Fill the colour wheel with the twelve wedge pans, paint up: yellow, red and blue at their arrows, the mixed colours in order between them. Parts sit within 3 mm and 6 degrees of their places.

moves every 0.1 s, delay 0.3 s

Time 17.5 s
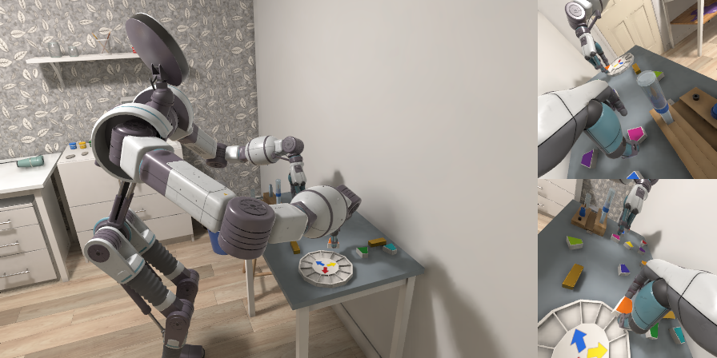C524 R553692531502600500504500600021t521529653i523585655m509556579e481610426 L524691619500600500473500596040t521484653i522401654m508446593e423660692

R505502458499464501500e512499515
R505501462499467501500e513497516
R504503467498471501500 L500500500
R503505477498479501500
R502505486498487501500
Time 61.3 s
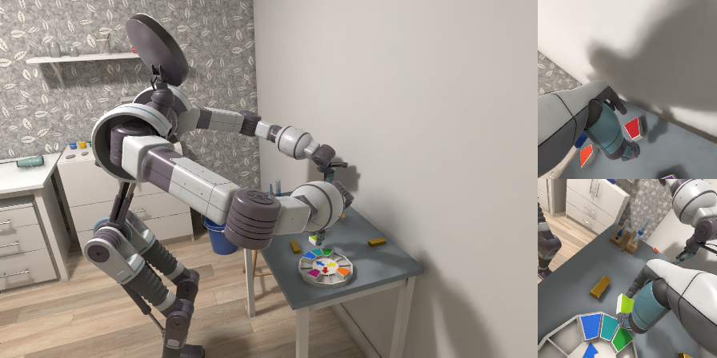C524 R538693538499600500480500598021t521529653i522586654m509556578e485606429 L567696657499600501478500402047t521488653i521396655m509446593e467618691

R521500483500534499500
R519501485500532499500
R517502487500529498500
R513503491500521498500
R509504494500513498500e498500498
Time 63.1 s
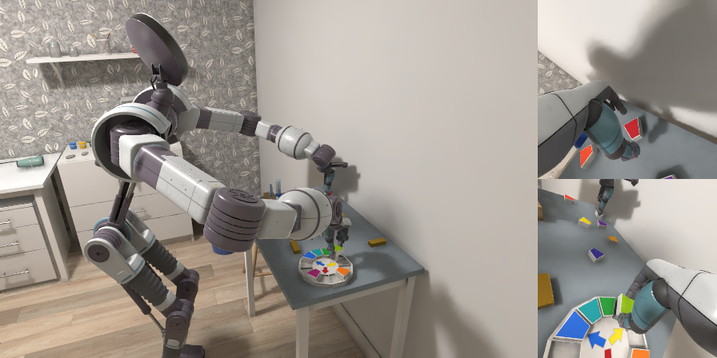C524 R554695524500600500565500576021t521529653i522586654m509556578e476599417 L567696657499600501478500402047t521488653i521396655m509446593e467617691

R500506500
R500506500
R500506500
R500505500
R501504500
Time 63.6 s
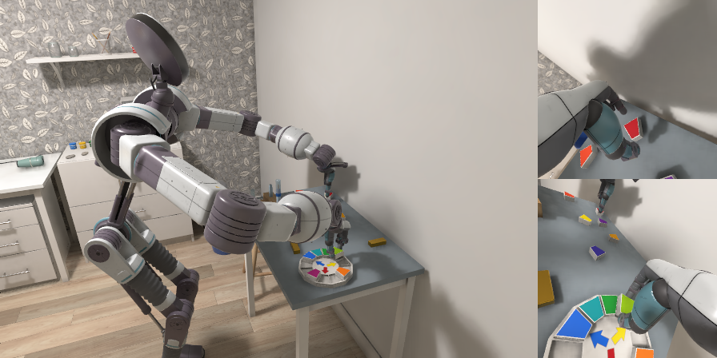C524 R554698524500600500565500576021t521529653i522586654m509556578e476601418 L567696657499600501478500402047t521488653i521396655m509446593e467617691

R500503500
hold
hold
hold
R500501500t501508499i501492499 L501506500t500496500i500504500
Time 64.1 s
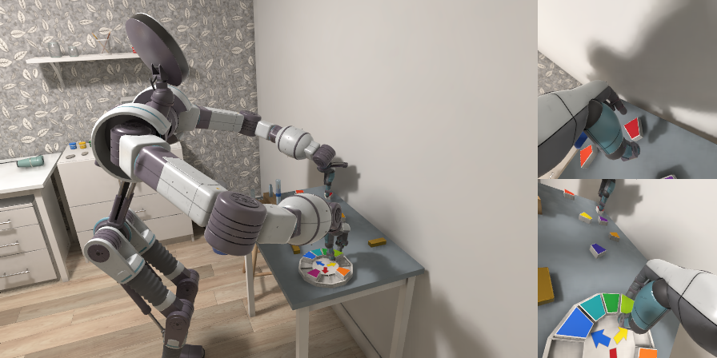C524 R553700524500600500566500576021t521529653i522586654m509556578e476602418 L567696657499600501478500402047t521488653i521396655m509446593e467617691

Rt500499500i500499500 L502511500t500493500i500507500
Ri500501500 L501513500t500490500i500510500
L501510501t500489500i500511500
R500498500t500500499i500501500 Lt500490500i501511500
R500495500t500499500i500501500 L500502500t500491500i501511500
R500488500t500495500i499505500m500500501 Lt500492500i500505500
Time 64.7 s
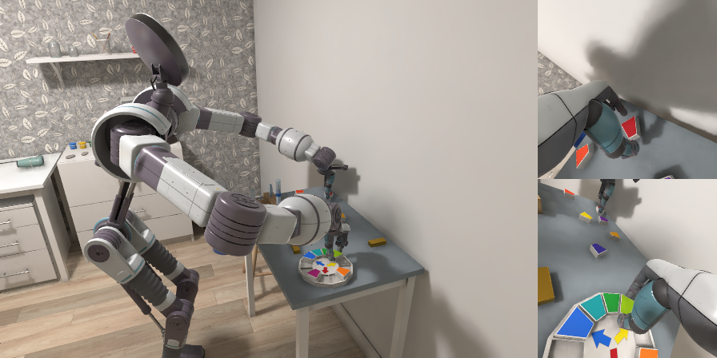C524 R554701524500600500566500576024t521527653i522587655m509556578e476602418 L568700657499600501478500402038t521482653i521403655m509446593e467619690

R499481499t500491501i499510500m500499506e499489497 Lt500502500i500501500
R497472495t500489500i499512500m500499507e495483491 L500500500t501496499i501506499m500500499
R493467488t500489500i500511500m500500507 L500499500t502490497i502513497m500501496
R485470475m500500507 L500495500t502483496i503517496
R478476463m500500507 L500488499500501500500i502516496m500500496
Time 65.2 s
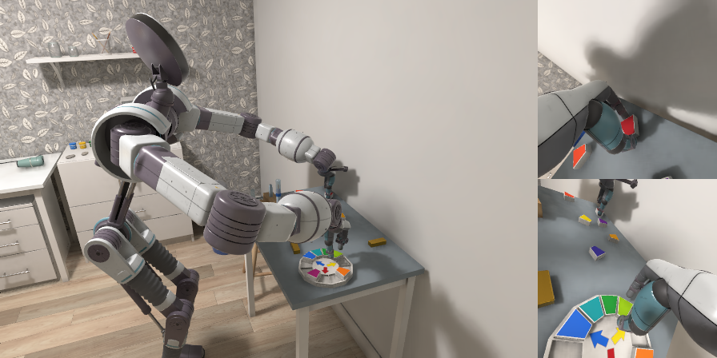C524 R553696524500600500566500576031t521523653i522593655m509556580e475600418 L568701657499600501478500402023t521472654i522412655m509446593e467620689

R472487453m500499506 L499481493500504500500t501483497i502517496m500500496e499489505
R469496447 L497477484500508500500m500500496
R467500444e449493466 L496478470500516500500m500500496
R467501444e447492468 L493485457500523500500m500500496
R467501445e446491471 L492491446499530500500
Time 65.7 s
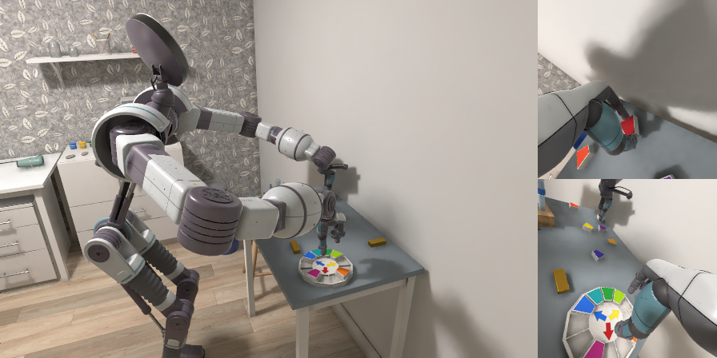C524 R545683510501600500566499575046t521512653i522603655m509555591e462593405 L568697656499600501476500403021t521472653i523415654m509446588e467618690

R467502445 L491498439499534500500m500500496
R468500444 L491500435499536500500e502498499
R468500444 L490500433499536500500e505497496
R468500444 L490500433499537500500m500499498e506497495
R468501446 L491500434499537500500e508499493
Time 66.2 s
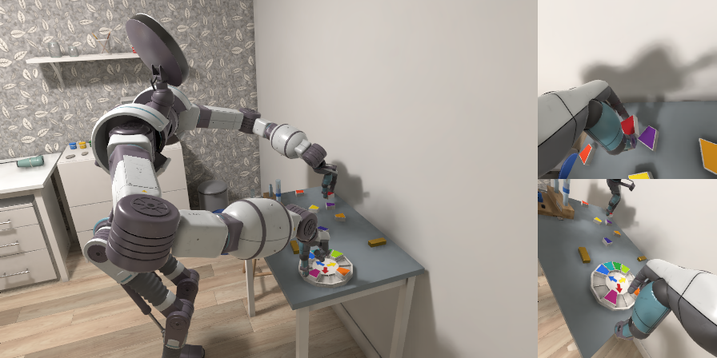C524 R527683482501600500566499575046t521512653i522603655m509554593e433589389 L564690634500600501438501422021t521472653i523415654m509446582e466615692

R471501450 L491500434499536500500e510499491
R475501457 L491500434498536500500e512499489
R482501469 L491501434498537500500e514498486
R489503481 L492501434498537501500e517497483
R496502491 L492499434499536500500e520495480
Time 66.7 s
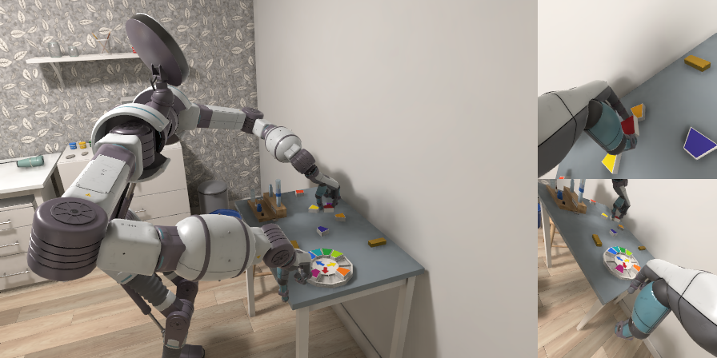C524 R509683455501600500566499575046t521512653i522603655m509554593e403587383 L558690600500600502403501475021t521472653i523415654m509445579e470614689

L492500434499536500500e522495476
R501501500 L492500434498537500500e525493472
L493499434498537501500e527489468
L491501434498536501500e529488462
L492499433498536500500e530486456
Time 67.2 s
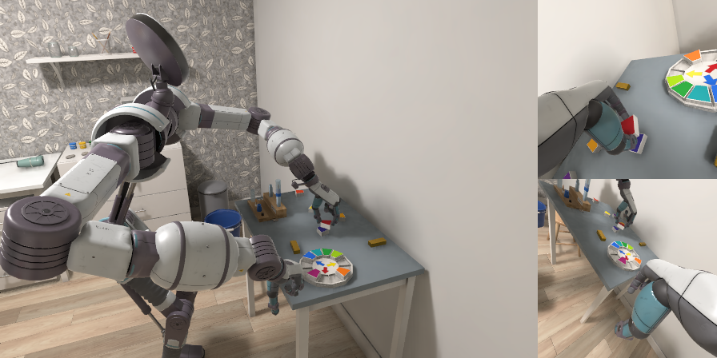C524 R503684446500600500566500575046t521512653i522603655m509554593e394586382 L553691570501600502405500532021t521472653i523415654m509445579e480612678

L492500434499536500500
L493500436499535501500
L494499436499534501500
L493500436499534501500
L493500440499532500500
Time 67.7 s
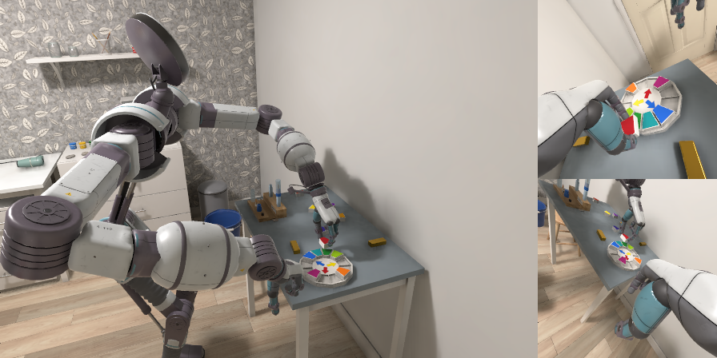C524 R504684446500600500566500575046t521512653i522603655m509554593e395586382 L546691533501600501450499586021t521472653i523415654m509445579e494605658

L494502446499529500500e510520443
L495503460499522500500
L497503474499514500500
L499504489499507500500
L500503496
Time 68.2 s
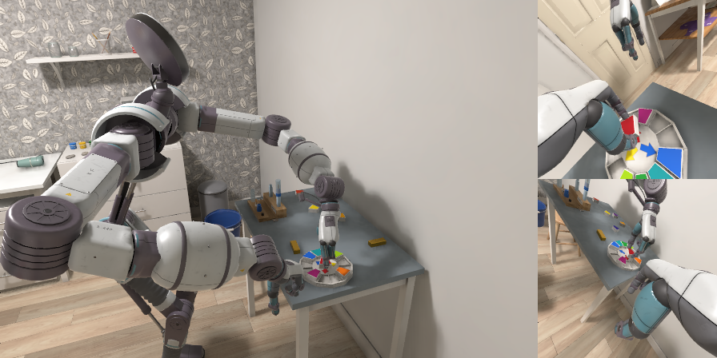C524 R504684446500600500566500575046t521512653i522603655m509554593e395586382 L542691502500600501505499600021t521472653i523415654m509445579e502612628

L500502500
hold
hold
hold
hold
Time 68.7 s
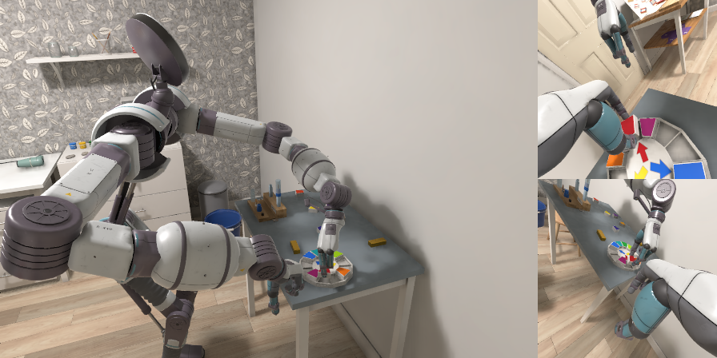C524 R504684446500600500566500575046t521512653i522603655m509554593e394586382 L541693495500600499519501598021t521472653i523415654m509445579e502616619

hold
L500501500
L501503499500499500500
L501505498
L500505499
L500506500
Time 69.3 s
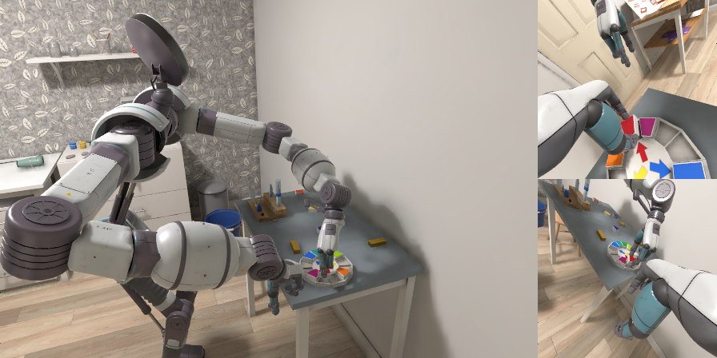C524 R504684446500600500566500575046t521512653i522603655m509554593e394586382 L541693495500600499518500598021t521472653i523415654m509445579e502616619

L500506501
L500506500
L501505500
L501506500
L500505500
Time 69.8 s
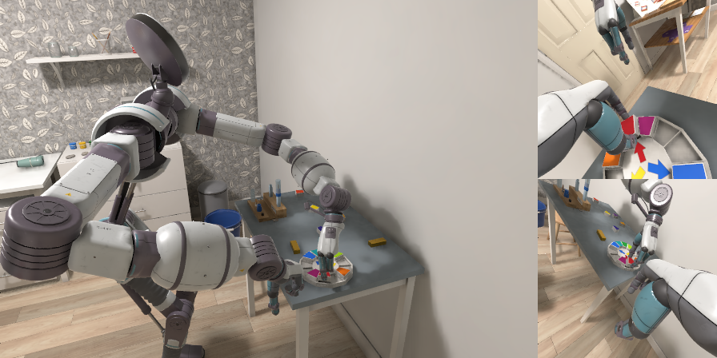C524 R504684446500600500566500575046t521512653i522603655m509554593e394586382 L541696495500600499518500598021t521472653i523415654m509445579e501618619

L500505500
hold
hold
hold
L499501500t502487497i502513497m500499500
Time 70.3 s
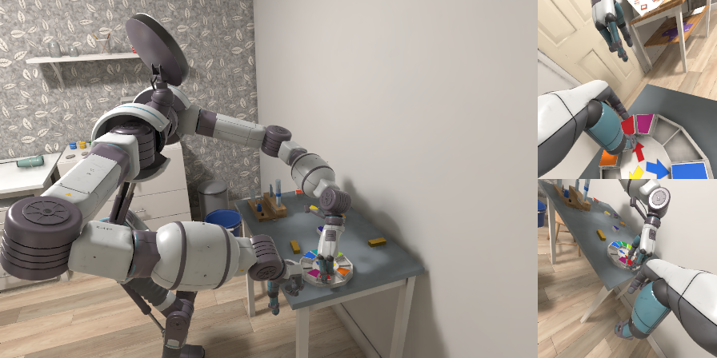C524 R504684446500600500566500575046t521512653i522603655m509554593e394586382 L541699495500600500518500598021t521472653i523415654m509445579e501619618

Lt501496499i501504499m500499500
Lt500501500i500499500m500501500
Lm500501500
L500498500t500501500i500499500
L500495500t500501500
L500492500t500503500i500497500e503491500
